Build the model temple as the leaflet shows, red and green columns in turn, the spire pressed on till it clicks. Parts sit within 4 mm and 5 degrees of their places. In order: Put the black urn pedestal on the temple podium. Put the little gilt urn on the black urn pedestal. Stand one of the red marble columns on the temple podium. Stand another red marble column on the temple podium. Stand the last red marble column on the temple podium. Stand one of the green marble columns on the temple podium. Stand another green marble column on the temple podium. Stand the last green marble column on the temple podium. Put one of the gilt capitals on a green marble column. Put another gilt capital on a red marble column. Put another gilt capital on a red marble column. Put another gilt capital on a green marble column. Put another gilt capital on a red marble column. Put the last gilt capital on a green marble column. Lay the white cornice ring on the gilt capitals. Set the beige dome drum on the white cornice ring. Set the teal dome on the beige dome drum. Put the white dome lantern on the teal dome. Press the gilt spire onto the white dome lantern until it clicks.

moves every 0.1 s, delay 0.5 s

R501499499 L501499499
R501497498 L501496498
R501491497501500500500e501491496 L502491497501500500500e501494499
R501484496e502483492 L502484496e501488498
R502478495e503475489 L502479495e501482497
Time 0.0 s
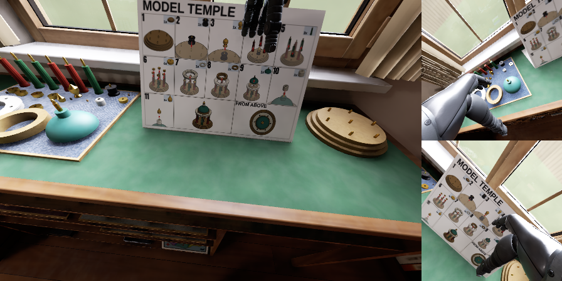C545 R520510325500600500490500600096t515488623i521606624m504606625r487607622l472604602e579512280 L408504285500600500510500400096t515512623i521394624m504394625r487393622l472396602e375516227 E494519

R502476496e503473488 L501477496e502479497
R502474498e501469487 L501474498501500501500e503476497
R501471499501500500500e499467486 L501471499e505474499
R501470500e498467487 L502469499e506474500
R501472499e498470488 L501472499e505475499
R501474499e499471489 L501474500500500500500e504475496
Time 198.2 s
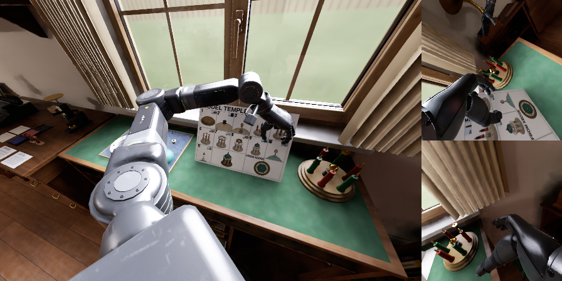C542 R650595279453560565583504556096t515488623i521606624m504606625r487607622l472604602e610574167 L550590347510598517405504531049t515485624i523420625m506422625r490460566l479461559e450556355 E554541

L442501515495489502500
L443501515495489502500
L442501515495489502500
L442503515496487502500
L442504517497484502500
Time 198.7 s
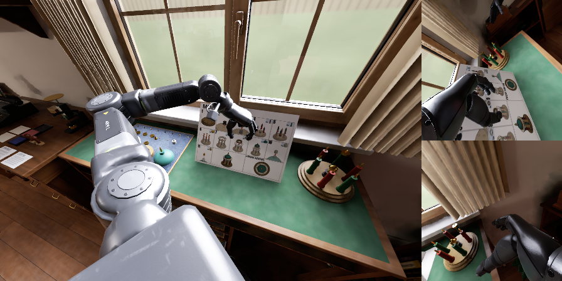C542 R650596279453560565583504556096t515488623i521606624m504606625r487607622l472604602e611574167 L520591355504600508401503511048t515484625i523422625m506422625r490460566l479461560e422552343 E554541

L444505518498482501500e476496462
L445506520499480500500e480499464
L447507522500480500500
L447509524500479501500
L449511525500479501500
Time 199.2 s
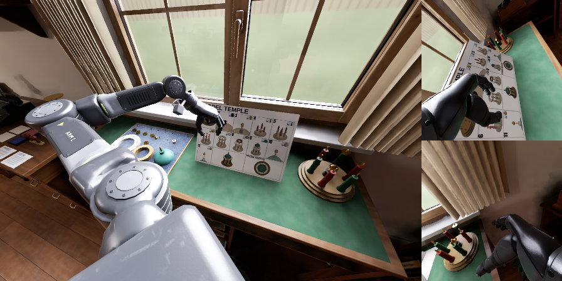C542 R650595279453560565583504556096t515488623i521606624m504606625r487607622l472604602e611574167 L491592363501600501401501489048t515484625i523422625m506422625r490460566l479461560e402548324 E554541

L449513527500479501500
L451514529501479501500
L452515531501479501500
L454516532500479501500
L455517533500480500500e501506505
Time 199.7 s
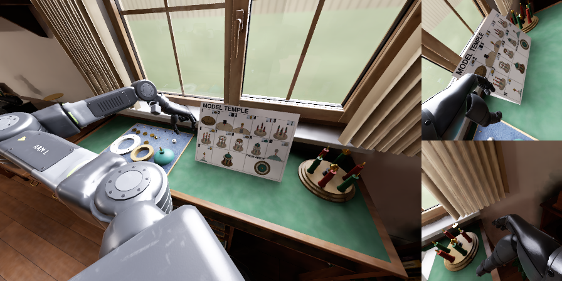C542 R650594279453560565583504556096t515488623i521606624m504606625r487607622l472604602e611574167 L463596374501600499410500455048t515484625i523422625m506422625r490460566l479461560e392546307 E554541

L456517533501480500500
L457517533501479501500
L456518534500479501500
L457518534500479501500
L457519534501480501500
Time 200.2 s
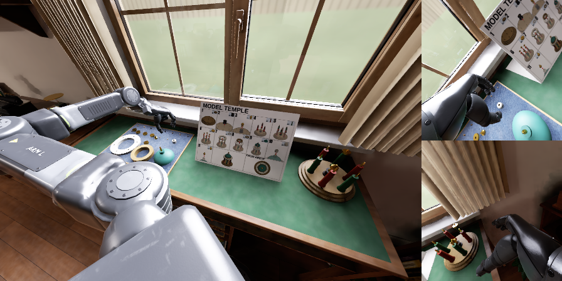C542 R650594279453560565583504556096t515488623i521606624m504606625r487607622l472604602e611574167 L438604389500600499433500426048t515484625i523422625m506422625r490460566l479461560e391545302 E554541

L460521531501482501500
L465526527501487500500
L472530523
L483529515
L493525508
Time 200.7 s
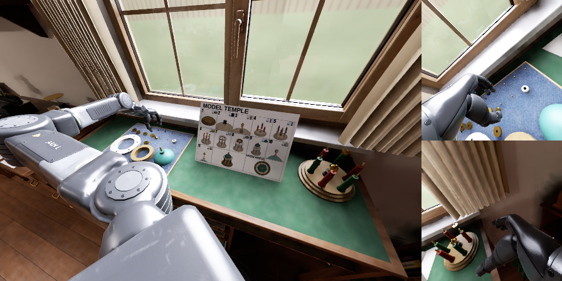C542 R650595279453560565583504556096t515488623i521606624m504606625r487607622l472604602e611574167 L415614406501600499464499407048t515484625i523422625m506422625r490460566l479461560e393548309 E554541

L499516502
hold
L502499500500500501500
L502498500
hold
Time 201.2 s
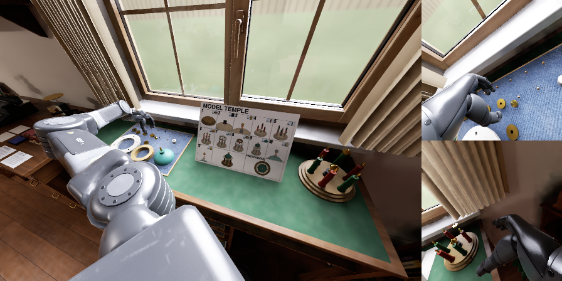C542 R650595278453560565583504556096t515488623i521606624m504606625r487607622l472604602e611574167 L400628418501600500478500402048t515484625i523422625m506422625r490460566l479461560e400557320 E554541

hold
hold
hold
hold
hold
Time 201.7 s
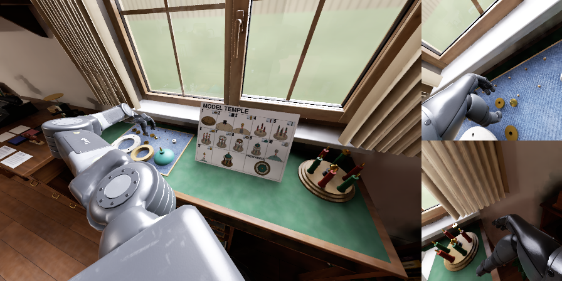C542 R650595278453560565583504556096t515488623i521606624m504606625r487607622l472604602e611574167 L399631418500600500478500402048t515484625i523422625m506422625r490460566l479461560e401559322 E554541

hold
L502499499
hold
L502499499
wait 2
L501507500t500499500i500501500m500501500
L501515501t500495500i500505500m500504500
L501518501
L500514500t500495500i500505500m500504500
L500507499t500496500i500505500m500504500
Lt500496500i500505500m500504500
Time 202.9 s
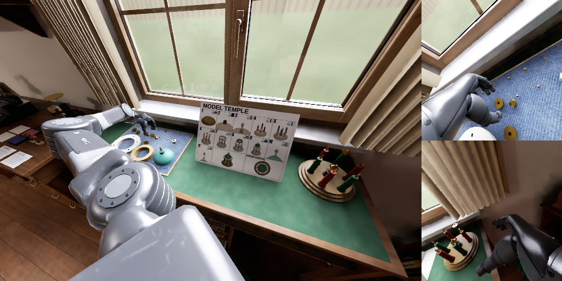C542 R650595278453560565583504556096t515488623i521606624m504606625r487607622l472604602e611574167 L400632418500600500478500402048t515484625i523422625m506422625r490460566l479461560e401558322 E554541

L501499499t500496500i500505500m500504500
Lt500495500i500505500m500504500
Lt500495500i500505500m500504501
Lt500495500i500505500m500504501
Lt500494500i500506500m500505500
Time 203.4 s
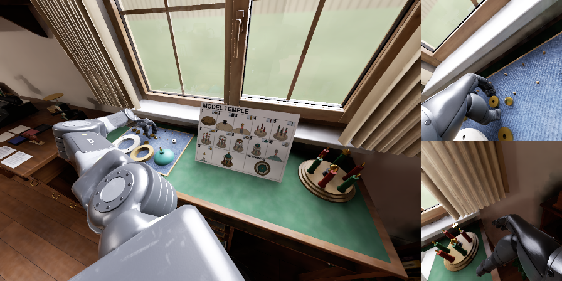C542 R650595278453560565583504556096t515488623i521606624m504606625r487607622l472604602e611574167 L400639418500600500478500402037t515479625i523428625m506427625r490460566l479461560e403562324 E554541

Lt500498500i500501500m500506500
L501497499t500499499m500506499
L501493499t500494498i500504499m500502499l500500499
L501488499t501488497i499507498m500503498r500500498l500500498
L500485499t501486497i499508498m500504498r500500497l501500497
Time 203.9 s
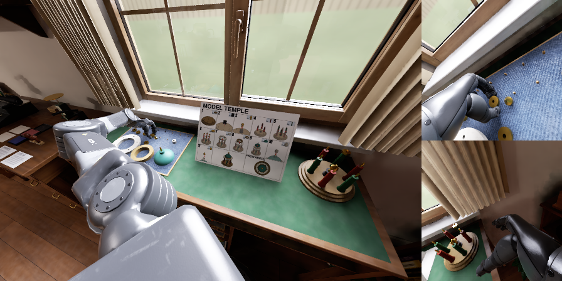C542 R650595278453560565583504556096t515488623i521606624m504606625r487607622l472604602e611574167 L400639418500600500478500402025t515474625i524435626m506433626r490460566l479461560e403562324 E554541

L500485499m500505498
L501488499r500500497l501499497
L501492500t501487497i499508498r500500497
Ll500500498
Lm500506498r500500497l500500498
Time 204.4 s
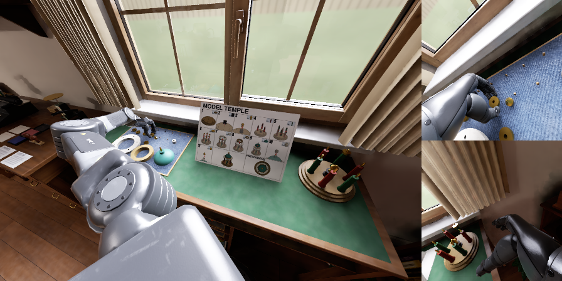C542 R650595278453560565583504556096t515488623i521606624m504606625r487607622l472604602e611574167 L400637418500600500478500402022t515473625i524437626m506436626r490460566l479461559e402561323 E554541

Lt502486497l500500498
Lr500500497l500499498
L503493497m500506497l500499498
L508483494t502485496i498509497r499499498
L518474488500502500500m500507497l500499498
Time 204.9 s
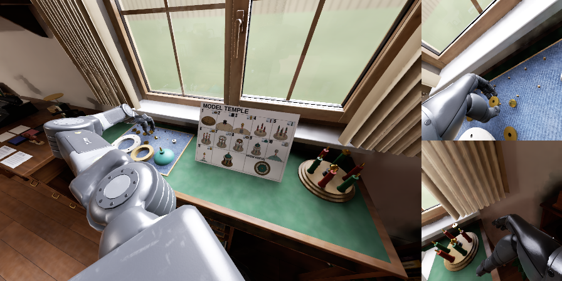C542 R650595278453560565583504556096t515488623i521606624m504606625r487607622l472604602e611574167 L400632418500600500478500402021t515472625i524437626m506436626r491460561l479460555e401559323 E554541

L531469481500504500500
L540469475500509500500t502484495r500499499l500499499
L545472472500514500500t502483495
L547475471499517499500r500498499
L548477471499518499500
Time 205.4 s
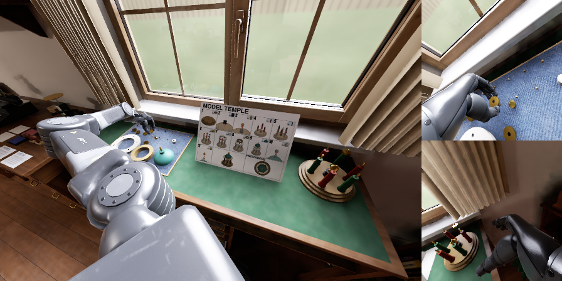C542 R650595278453560565583504556096t515488623i521606624m504606625r487607622l472604602e611574167 L402629417500600500478500402021t515472625i524437626m506436625r490460558l479459552e400557321 E554541

L547477471499518499500
L547477470499518500500
L547477470499518500500
L548477471499518499500
L549478472499518499500
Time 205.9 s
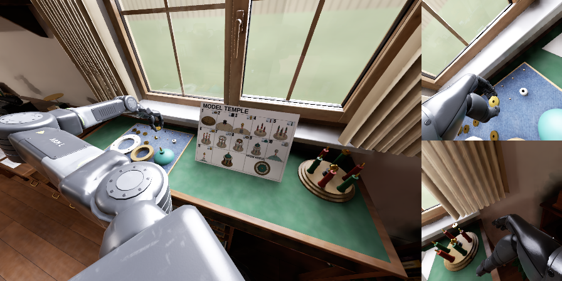C542 R650595278453560565583504556096t515488623i521606624m504606625r487607622l472604602e611574167 L422615404500600500458500409020t515472625i524437626m507436625r490458556l478458551e394547311 E554541

L550480471499518499500
L550483472499518499500
L551484472499518499500
L552486473499518499500e507506517
L553487473499518499500
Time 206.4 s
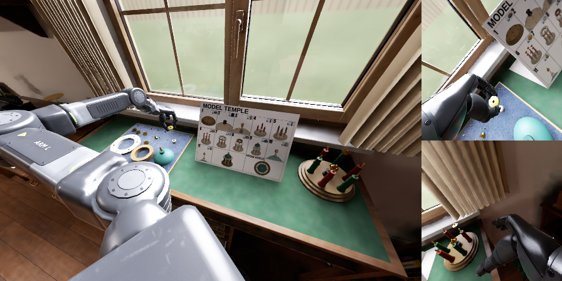C542 R650595279453560565583504556096t515488623i521606624m504606625r487607622l472604602e611574167 L446604390500600499433499426020t515472625i524437626m507436625r490457556l478458551e392544306 E554541

L553490475499518499500
L553493475499518500500
L554495475500515500500
L554496476500510499500
L555497476500506499500
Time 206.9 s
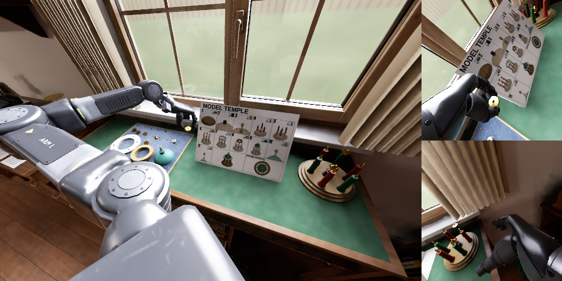C542 R650595279453560565583504556096t515488623i521606624m504606625r487607622l472604602e611574167 L471596376500600498413499451020t515472625i524437626m507436625r490457556l478458551e394544311 E554541

L554498477
L554499477499501500500
L555500477499501499500
L555500477
L555499477500501499500
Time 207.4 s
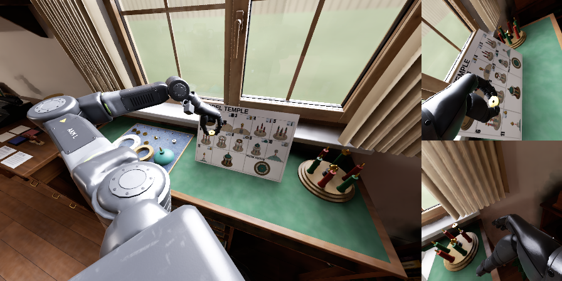C542 R650595279453560565583504556096t515488623i521606624m504606625r487607622l472604602e611574167 L498593363500600498403500474020t515472625i524437626m507436625r490457556l478458551e403546325 E554541

L555499478500501500500
L555499478500501500500t503484496i498510497m499507497e558512525
L555499479500501500500e560509520
L555499480e560508516
L555500481500501499500e560509511
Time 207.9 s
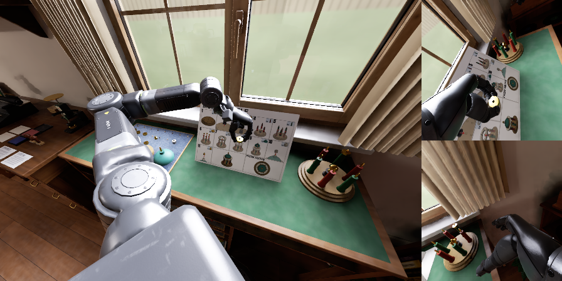C542 R650595279453560565583504556096t515488623i521606624m504606625r487607622l472604602e611574167 L526593352500600497403499476020t515472625i524437626m507436625r490457556l478458551e422552343 E554541

L555500482500502499500e559507506
L556499484
L557500486
L556500488
L556500489500501499500
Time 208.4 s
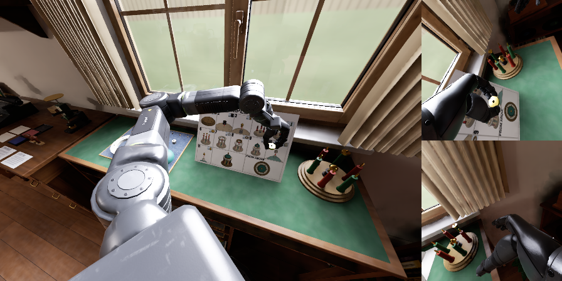C542 R650595279453560565583504556096t515488623i521606624m504606625r487607622l472604602e610573167 L554594341500600496402499478020t516472625i524437626m506437625r490457556l478458551e452558355 E554541

L557501491
L557501493500501499500
L558501494500501499500
L557500495500501499500t501484495m500506498e552494472
L555501496500501499500e549493469
